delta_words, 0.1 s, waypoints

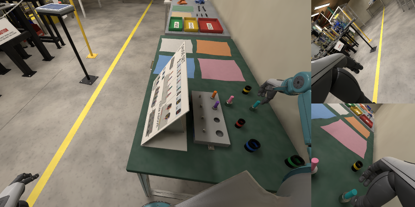R 496 450 429, 2 100 5, 32 -6 95, 35, tips 15 22 125, 21 72 125, 4 72 125. L -407 539 64, -9 98 18, 43 20 -88, 96, tips 15 12 123, 21 -106 124, 4 -106 125. Base. Head -20 49. Camera 1391, 0 75 66, 100 0 0

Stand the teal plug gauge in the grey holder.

R left 1 up 1 tipaway 0 close 1t500500499i500500500m500500500 L right 0 B500500500 E499500
